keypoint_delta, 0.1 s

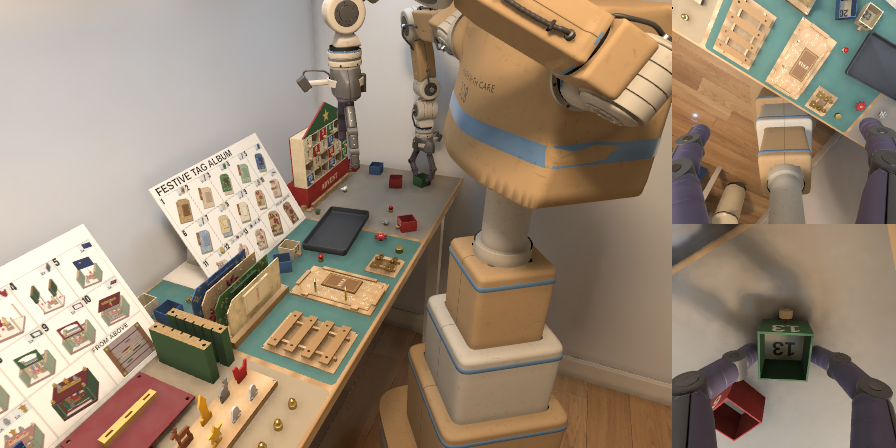R 270 647 1456, 0 100 0, 57 0 -82, 41, tips 0 -29 146, 0 29 147. L 9 299 828, 0 100 0, -14 0 99, 126, tips 0 75 146, 0 -74 147. Base. Camera 679, -2 49 87, 100 5 0

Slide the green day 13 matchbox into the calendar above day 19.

R499498499510499487491499513t500507498i500489497 L500500500500500500500500500 B500500500
